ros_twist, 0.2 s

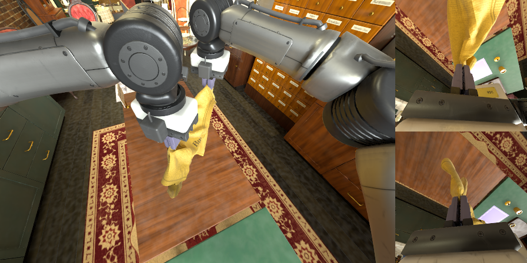R 617 -22 495, 10 -3 -99, -35 -94 -1, 4. L 397 59 505, 0 0 -100, -35 -94 0, 2. Base. Head 2 52. Camera 235 2 739, 62 2 -79, 3 -100 0

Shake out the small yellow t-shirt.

right_twist: {linear: {x: 0.031, y: 0.077, z: -0.098}, angular: {x: 0.00, y: 0.00, z: 0.00}}
right_gripper: {position: 0.007}
left_twist: {linear: {x: 0.031, y: 0.080, z: -0.096}, angular: {x: 0.00, y: 0.00, z: 0.00}}
left_gripper: {position: 0.000}
cmd_vel: {linear: {x: 0.000, y: 0.000}, angular: {z: 0.00}}
head: {pan: 0.00, tilt: 0.00}
